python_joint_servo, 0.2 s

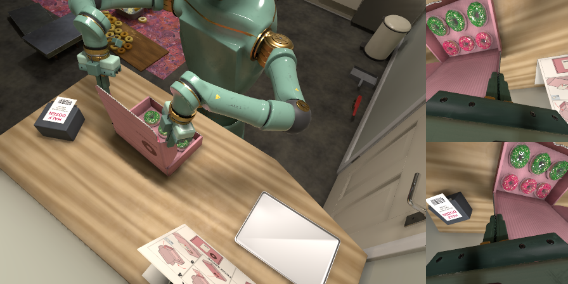R joints 109 30 -77 95 126 -114 77, 564 -105 220, 24 13 -96, -43 90 2, 2. L joints 111 43 -79 98 128 -110 65, 567 186 220, 24 -15 -96, 45 89 -3, 2. Torso joints 239. Base. Camera 832 487 873, -45 -27 -85, -62 78 8
right.servo_j([1.907, 0.526, -1.341, 1.657, 2.194, -1.993, 1.347])
right.gripper.move(0.002)
left.servo_j([1.934, 0.748, -1.382, 1.707, 2.228, -1.924, 1.136])
left.gripper.move(0.002)
torso.move(0.239)
base.move(0.000, 0.000, 0.000)

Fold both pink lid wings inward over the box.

right.servo_j([1.835, 0.542, -1.246, 1.632, 2.212, -2.025, 1.101])
right.gripper.move(0.035)
left.servo_j([1.863, 0.757, -1.288, 1.663, 2.263, -1.963, 0.882])
left.gripper.move(0.035)
